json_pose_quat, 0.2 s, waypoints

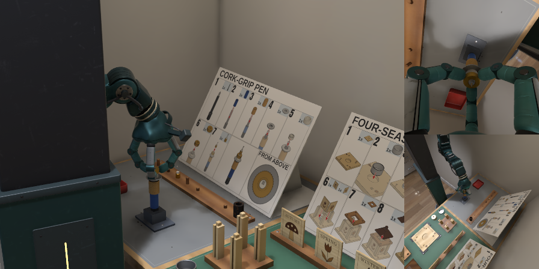R 48 -260 929, 1 0 -100, -7 100 0, 24, tips 0 -20 137, 18 10 137, -17 10 137. Base. Camera -1234 183 1584, 85 -37 -38, -40 -91 0
{"arm": {"position": [0.048, -0.260, 0.929], "rotation": [0.003, -0.034, 0.999, 0.002], "gripper": 0.024, "thumb": [0.000, -0.020, 0.137], "index": [0.018, 0.010, 0.137], "middle": [-0.017, 0.010, 0.137]}, "base": [0.000, 0.000, 0.000]}

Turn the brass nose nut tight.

{"arm": {"position": [0.048, -0.260, 0.928], "rotation": [-0.001, -0.437, 0.900, 0.002], "gripper": 0.029, "thumb": [0.000, -0.023, 0.137], "index": [0.019, 0.011, 0.137], "middle": [-0.019, 0.011, 0.137]}, "base": [0.000, 0.000, 0.001]}
